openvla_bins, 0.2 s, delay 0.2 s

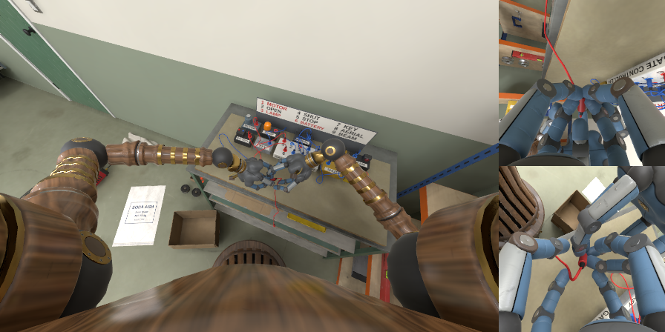R 124 61 833, -66 44 61, -5 -84 54, 58, tips 0 -39 179, 39 0 179, 0 38 179, -39 0 179. L 96 69 850, 71 35 61, -50 -36 79, 9, tips 0 13 174, 10 1 173, 4 -15 175, -16 4 176. Base. Head 0 60. Camera 919, 0 -50 -87

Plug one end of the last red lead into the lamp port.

128 128 128 128 128 128 76 128 128 128 128 128 128 128 128 128 128 128 128 128 128 128 128 128 128 1 128 128 128 128 128 128 128 128 128 129 128 127 128 128 128 128 128
